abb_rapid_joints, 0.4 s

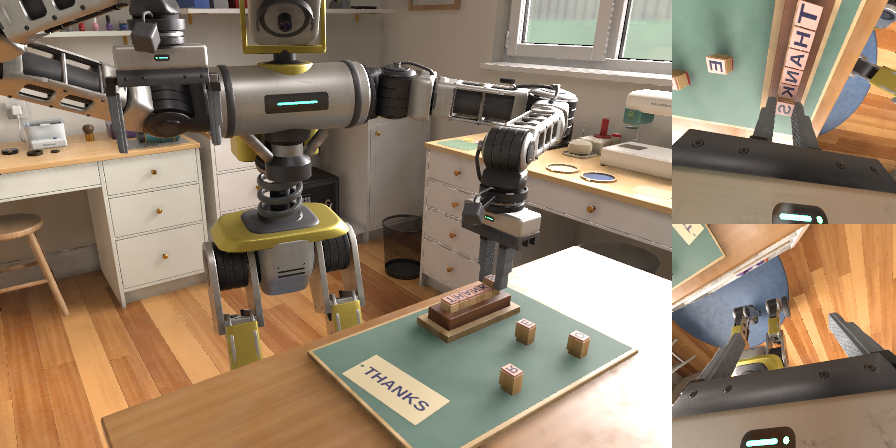R joints 132 63 -93 124 -54 107 -113, 289 -234 1162, 0 0 -100, 0 -100 0, 110. L joints 81 54 -86 110 -96 89 -22, 414 222 927, -1 0 -100, -98 -20 1, 21. Torso joints 420. Base. Camera 1034 -283 1314, -87 33 -36, 36 93 -1
T_ROB_R: MoveAbsJ [131.7,62.7,-92.5,124.0,-53.8,106.9,-113.4], vmax, fine, tool0;
T_ROB_R: g_MoveTo 110.0;
T_ROB_L: MoveAbsJ [81.0,53.7,-86.3,110.2,-95.9,88.9,-21.9], vmax, fine, tool0;
T_ROB_L: g_MoveTo 20.8;
Set_torso [420.1];
Set_base [0.0,0.0,0.0];

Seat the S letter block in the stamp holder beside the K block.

T_ROB_R: MoveAbsJ [131.7,62.7,-92.5,124.0,-53.7,106.9,-113.5], vmax, fine, tool0;
T_ROB_L: MoveAbsJ [81.9,53.7,-89.2,110.1,-96.4,86.6,-21.7], vmax, fine, tool0;
T_ROB_L: g_MoveTo 0.0;
